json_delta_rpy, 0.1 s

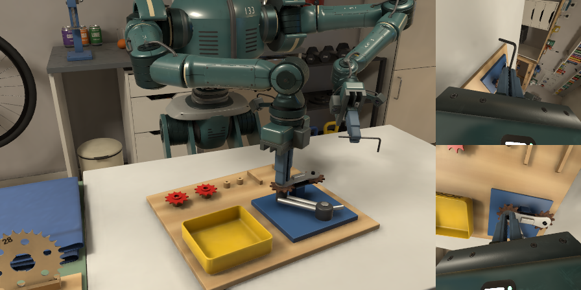R 568 -48 888, 0 -1 -100, -54 84 0, 7. L 514 160 926, 80 -35 -49, 45 -19 87, 3. Base. Camera 1186 -393 1271, -87 29 -41, 32 95 -1

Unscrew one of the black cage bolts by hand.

{"right": {"rotation": {"roll": 0.0, "pitch": 0.0, "yaw": -6.2}, "grip": 0.00}, "left": {"grip": 0.00}}
